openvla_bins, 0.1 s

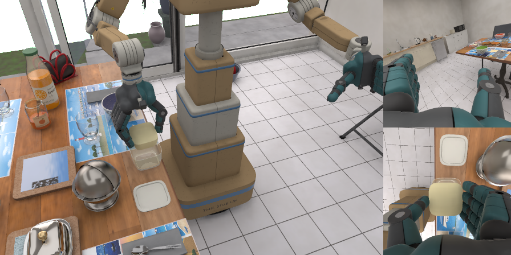R -165 11 1031, 6 85 53, -93 24 -28, 79, tips 0 -57 180, 43 48 183, 14 48 183, -14 48 183, -43 48 183. L 537 -101 957, -26 69 -68, -93 0 36, 156, tips 0 97 180, 43 -93 183, 14 -93 183, -14 -93 183, -43 -93 183. Camera 1576, 0 -75 -66

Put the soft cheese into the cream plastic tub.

128 134 133 128 128 128 104 128 128 128 128 128 128 128 128 128 128 128 128 128 128 128 128 128 128 128 128 128 255 128 128 128 128 128 128 128 128 128 128 128 128 128 128 128
